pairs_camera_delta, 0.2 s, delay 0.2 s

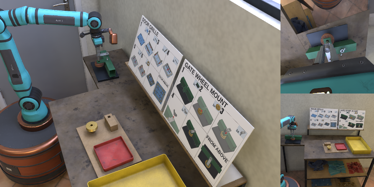R -267 -256 1803, 0 76 65, -33 -61 72, 17. Base. Camera 1123, 0 -76 -65

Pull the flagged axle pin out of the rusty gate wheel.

position x=+22 y=+0 z=-33 rotation rx=+0.0 ry=-0.1 rz=+0.1 grip=-17
